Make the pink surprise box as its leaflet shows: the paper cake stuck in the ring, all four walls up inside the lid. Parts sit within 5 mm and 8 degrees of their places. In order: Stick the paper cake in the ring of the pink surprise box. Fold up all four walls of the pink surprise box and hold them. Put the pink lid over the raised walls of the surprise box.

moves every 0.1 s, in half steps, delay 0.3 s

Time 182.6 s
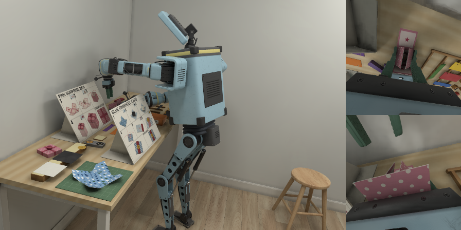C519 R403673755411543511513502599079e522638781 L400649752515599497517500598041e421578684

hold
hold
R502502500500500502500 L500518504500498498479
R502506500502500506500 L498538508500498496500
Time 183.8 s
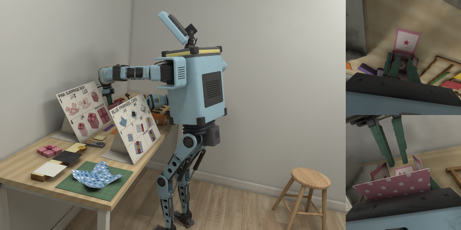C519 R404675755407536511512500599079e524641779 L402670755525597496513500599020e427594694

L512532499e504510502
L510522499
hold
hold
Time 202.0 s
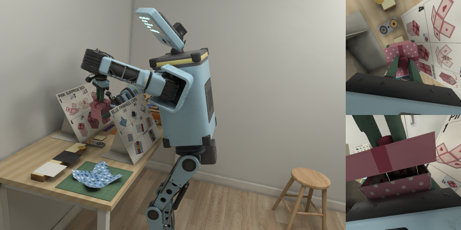C519 R405644635458516411410501543079e475611740 L408624641495599510435490575027e421554561

hold
L502504507491500503500
L504506512480500508500
L506506515475500513500
L503508509477500513500e509480560
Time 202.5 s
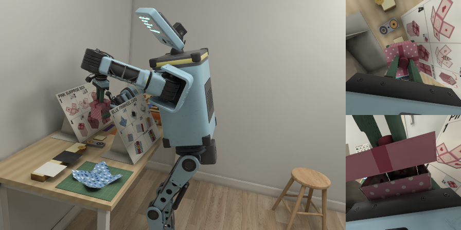C519 R405644635458516411410501543079e475611740 L408624641495599509435490575027e420554563

L503512505482500509500
L501512503487500506500
L499512502
L499512502
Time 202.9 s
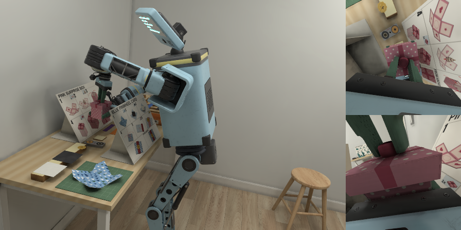C519 R405644636457516411410501543079e475611740 L409626644487599492435498576027e422551575

L502510501
hold
hold
hold
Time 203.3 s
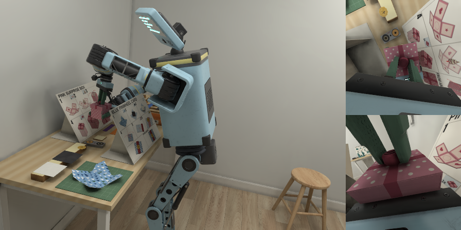C519 R405645635458516411410501543079e475611740 L409629644485598488435499576027e422551577

hold
R500498500500500500524
hold
hold
hold
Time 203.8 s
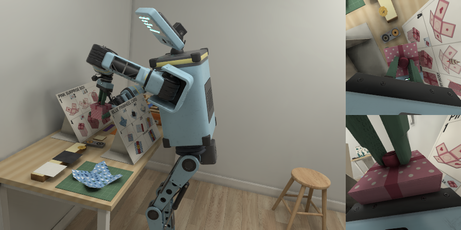C519 R405644635458515411410500543088e476611740 L409629644485598488435499576027e422551577

hold
hold
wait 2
R501500504 L496502492
R504498512 L490504480
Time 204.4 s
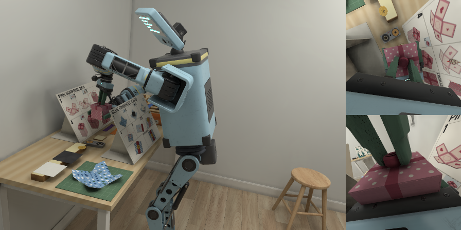C519 R405644635457515411410500543103e476611740 L409629644485598488435499576027e422552577

R510496520 L484506467
R514496528 L480506459
R515496530 L477508454
R515496530 L479508457e498498461
R509498522 L479506457e500498462
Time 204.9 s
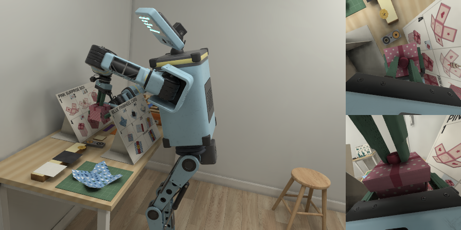C519 R407644639457515411410500543103e478610743 L406630639485598488435499576027e421552571

R505498510 L474502453e501498460
L465502442e503498453
L457506428498502499500
L447506419498502499500
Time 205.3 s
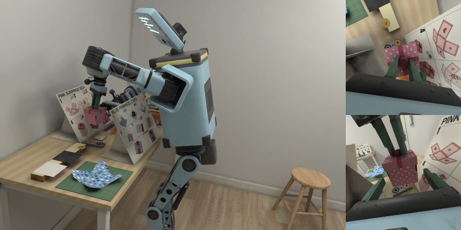C519 R409643644457515411410500543103e481608747 L402631629485598488435499576027e421552562

L439514412498502499500
L431518411498504499500e507518443
L425522416498504499500e507516454
L421526423497504501500e505522466
